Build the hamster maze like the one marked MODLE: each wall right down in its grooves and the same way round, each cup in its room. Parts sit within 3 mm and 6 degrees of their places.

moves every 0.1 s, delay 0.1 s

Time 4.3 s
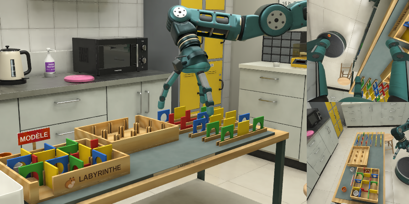C513 R528561521500600500450500587148t500416653i573542653m427542653e585504536

hold
R498500503500502501500t500506500i495497500m505497500
R494501506499504504500t500512500i490494500m510494500
R492502512499508506500t500511500i490494500m510494500
R492503518498511508500t500509500i491495500m509495500
R496503524498514508500t500506500i491495500m509495500
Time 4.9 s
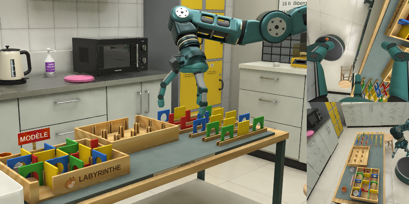C513 R524562526492600499460498592125t500429653i561535653m439535653e587512539

R501504528498516508500t500505500i491495500m509495500
R506504531498517508500t500505500i491495500m509495500
R509504533498518508500t500507500i491495500m509495500
R512504534498518507500t500508500i491495500m509495500
R513504535499518507500t500508500i490494500m510494500
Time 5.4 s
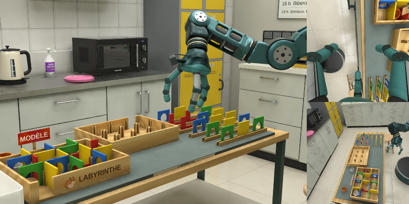C513 R527564542478598500491498600098t500439653i548528653m452528653e599531549

R515504537499518507500t500508500i490494500m510494500
R516504538499518506500t500508500i490494500m510494500
R518505539499518506500t500508500i489494500m511494500
R520505540499518506500t500509500i489494500m511494500
R521504541500518506500t500512500i489494500m511494500
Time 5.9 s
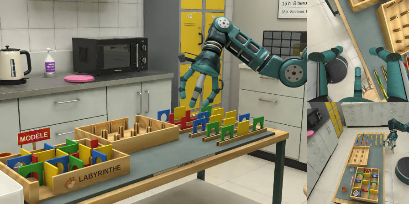C513 R535566561468595506521501598069t500450653i534520653m466520653e610543555

R523504542500518505500t500512500i490494500m510494500
R525505543500518505500t500513499i495497499m505497499
R526505544500519505500t500513499i496498499m504498499
R528505544501519504500t500502499i496498499m504498499
R530505544501518504500t500505498i489494496m511494496
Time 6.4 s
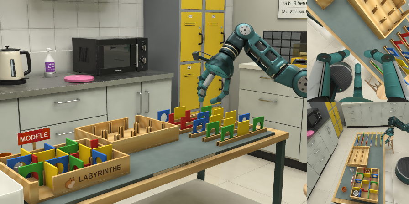C513 R549569587463591519556505583039t500470652i523513652m477513652e627553561

R531504543501518504500t500504500i499500500m501500500
R532504544502519503500t500503501i502501501
R533504543502518503500t500502501
R534505542502518503500t500502499i498499499m502499499
R535505540502518502500t500508497i489494495m511494495
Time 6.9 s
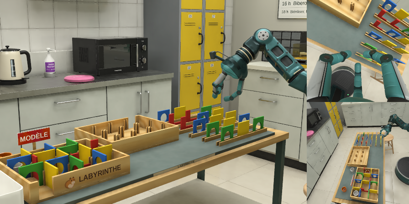C513 R565570608465588532578508563034t500473652i521512652m479512652e637558563

R537504539501517502500t500501500i498499500m501499500
R538504539501517502500t500504499i495497498m505497498
R538504538502518502500t500497502i507504503m493504503
R540504537502518501500
R541504536502518501500
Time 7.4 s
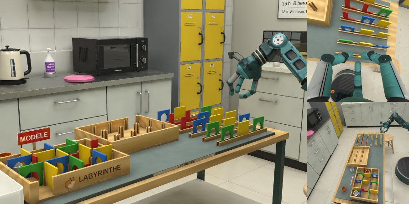C513 R587573632475586545594511532029t500476652i519511652m481511651e649561565

R542504534502518501500
R542504533501518501500
R543504532501519501500
R544504531501519500500
R544505529501519500500
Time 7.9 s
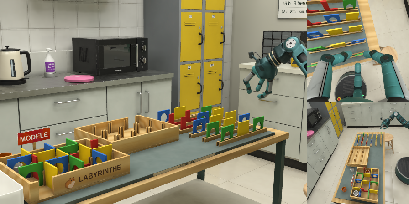C513 R611575650490585552599513498033t500475652i521512652m478512652e655561566

R543504528501519500500
R543504526501519500500
R542504525500519500500
R541504522500520500500
R541504520500520499500
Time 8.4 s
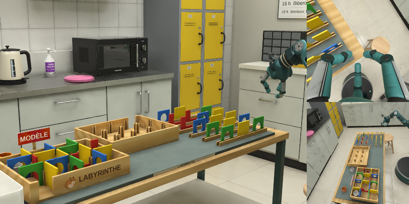C513 R635578664509585552592513463034t500475652i521512652m478512652e660561570

R540504519499519499500
R539504518499519499500
R537504515499519499500
R536504513498519499500
R535504511497519499500
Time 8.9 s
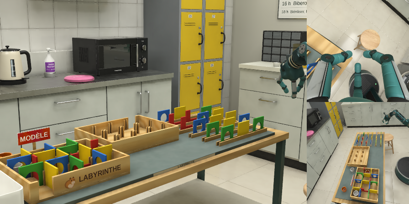C513 R656580673527586544574511433034t500475652i521512652m478512652e662558576

R534504508497519499500
R530504503496517498500
R525503497495515498500
R519502493495512499500
R514501492496509499500
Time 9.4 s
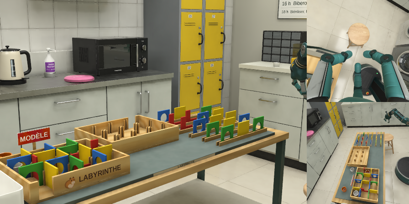C513 R670582673539588528552504415034t500475652i522512652m478512652e663555581

R508501494497506499500
R503501497
R500500499
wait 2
B500500503
B501500512
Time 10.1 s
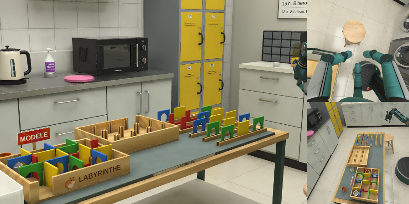C513 R673582671542588522546500411034t500475652i521512652m478512652e663555581

B503500525
R499500500 B505500538
B506500549
R498500500 B507500559
R498500500 B508500566
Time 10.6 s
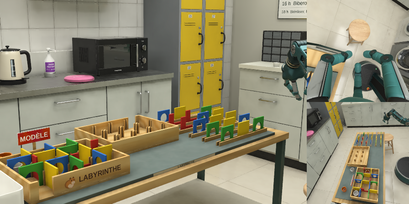C513 R657582671539588526555500417034t500475652i522512652m478512652e656555581

B508501572
B509501576
B509501578
B509501577
B509501575
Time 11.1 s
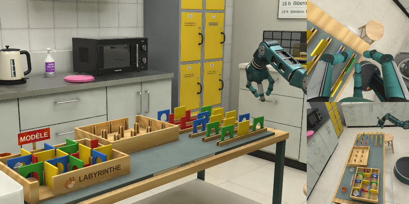C513 R613582664531588536575500434034t500475652i522512652m478512652e637555577

R500500499 B508501571
B507501565
B507501557
R501499500 B506500547
R501500501 B504500536
